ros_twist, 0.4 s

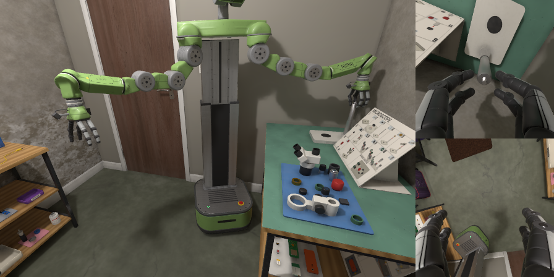R 432 -696 998, 15 2 -99, -58 -81 -10, 126, tips 18 -74 147, 18 74 147, -18 74 147, -18 -74 147. L 178 831 1006, 1 7 -100, -100 7 0, 36, tips 18 26 146, 18 -27 147, -18 -26 146, -18 26 146. Base. Camera 1266 -223 1348, -90 9 -42, 11 99 -3

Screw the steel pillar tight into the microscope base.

right_twist: {linear: {x: 0.000, y: 0.000, z: 0.000}, angular: {x: 0.00, y: 0.00, z: 0.00}}
right_gripper: {position: 0.126}
right_thumb: {thumb_x: 0.000, thumb_y: 0.000, thumb_z: 0.000}
right_index: {index_x: 0.000, index_y: 0.000, index_z: 0.000}
right_middle: {middle_x: 0.000, middle_y: 0.000, middle_z: 0.000}
right_ring: {ring_x: 0.000, ring_y: 0.000, ring_z: 0.000}
left_twist: {linear: {x: -0.030, y: -0.017, z: 0.000}, angular: {x: 0.00, y: 0.00, z: 2.12}}
left_gripper: {position: 0.037}
left_thumb: {thumb_x: 0.000, thumb_y: 0.000, thumb_z: 0.000}
left_index: {index_x: 0.000, index_y: 0.000, index_z: 0.000}
left_middle: {middle_x: 0.000, middle_y: 0.000, middle_z: 0.000}
left_ring: {ring_x: 0.000, ring_y: 0.000, ring_z: 0.000}
cmd_vel: {linear: {x: 0.000, y: 0.000}, angular: {z: 0.000}}
